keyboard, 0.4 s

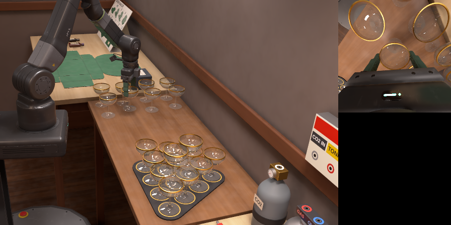R -139 785 1752, 0 100 0, 28 0 96, 82. Base. Camera 908, 3 45 89, 100 -6 0

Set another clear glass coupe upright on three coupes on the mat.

> d16 r41 s80 e2 x4
